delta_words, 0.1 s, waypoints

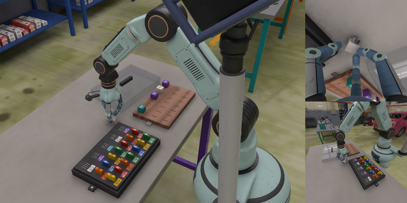R -178 859 1014, 1 100 0, 8 0 100, 26, tips 0 -43 147, 9 5 146, -9 5 146. Base. Camera 904, 0 62 79, 100 0 0

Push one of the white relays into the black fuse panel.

R right 2 down 10 away 5 close 1t500500499i499499501m500500500 B500500500
